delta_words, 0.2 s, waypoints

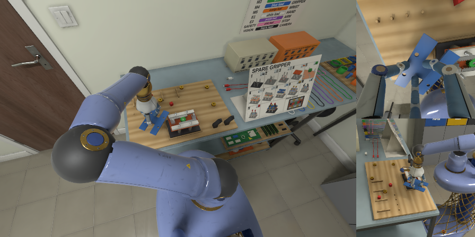R -135 601 396, 0 100 0, 91 0 -41, 34, tips 0 -23 145, 23 12 147, -24 12 146. Base. Head -15 57. Camera 728, 0 84 54, 100 0 0

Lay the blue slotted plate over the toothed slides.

R right 58 up 28 away 12 cw 19 tipright 1 close 14t500523487i467481477m532484479 B500500500
